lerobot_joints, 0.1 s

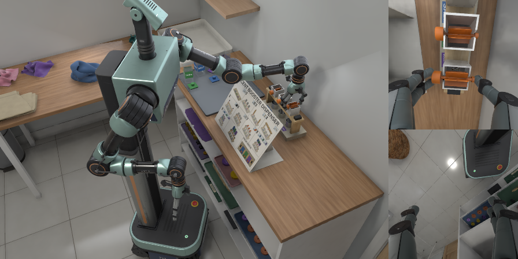R joints -40 8 135 0 -95 -80, 206 -280 40, 0 -11 -99, 9 99 -11, 126, tips 0 -75 146, 12 74 147, -12 74 147. L joints 54 8 48 5 -103 -154, 658 315 181, -1 0 -100, 85 53 -1, 74, tips 0 47 146, 12 -44 147, -12 -44 147. Torso joints 830. Base. Camera 510 -1037 1315, -19 68 -71, 97 22 -6
{"right_j1.pos": -40.3, "right_j2.pos": 7.9, "right_j3.pos": 135.1, "right_j4.pos": -0.4, "right_j5.pos": -94.8, "right_j6.pos": -79.9, "right_grip.pos": 100, "right_thumb_x.pos": 0.0, "right_thumb_y.pos": -74.9, "right_thumb_z.pos": 145.6, "right_index_x.pos": 11.5, "right_index_y.pos": 73.7, "right_index_z.pos": 146.7, "right_middle_x.pos": -11.5, "right_middle_y.pos": 73.7, "right_middle_z.pos": 146.7, "left_j1.pos": 54.1, "left_j2.pos": 8.1, "left_j3.pos": 48.1, "left_j4.pos": 5.0, "left_j5.pos": -102.8, "left_j6.pos": -153.6, "left_grip.pos": 59, "left_thumb_x.pos": 0.0, "left_thumb_y.pos": 47.3, "left_thumb_z.pos": 145.6, "left_index_x.pos": 11.5, "left_index_y.pos": -44.2, "left_index_z.pos": 146.8, "left_middle_x.pos": -11.5, "left_middle_y.pos": -43.9, "left_middle_z.pos": 146.8, "t1.pos": 830.1, "forward.pos": 0.0, "left.pos": 0.0, "turn_left.pos": 0.0}

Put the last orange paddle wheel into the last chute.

{"right_j1.pos": -40.3, "right_j2.pos": 7.9, "right_j3.pos": 135.1, "right_j4.pos": -0.4, "right_j5.pos": -94.8, "right_j6.pos": -79.9, "right_grip.pos": 100, "right_thumb_x.pos": 0.0, "right_thumb_y.pos": -74.9, "right_thumb_z.pos": 145.6, "right_index_x.pos": 11.5, "right_index_y.pos": 73.6, "right_index_z.pos": 146.8, "right_middle_x.pos": -11.5, "right_middle_y.pos": 73.6, "right_middle_z.pos": 146.8, "left_j1.pos": 54.0, "left_j2.pos": 8.1, "left_j3.pos": 47.3, "left_j4.pos": 5.0, "left_j5.pos": -101.8, "left_j6.pos": -153.6, "left_grip.pos": 47, "left_thumb_x.pos": 0.0, "left_thumb_y.pos": 38.1, "left_thumb_z.pos": 145.5, "left_index_x.pos": 11.5, "left_index_y.pos": -36.9, "left_index_z.pos": 146.7, "left_middle_x.pos": -11.5, "left_middle_y.pos": -36.7, "left_middle_z.pos": 146.7, "t1.pos": 830.1, "forward.pos": 0.0, "left.pos": 0.0, "turn_left.pos": 0.0}
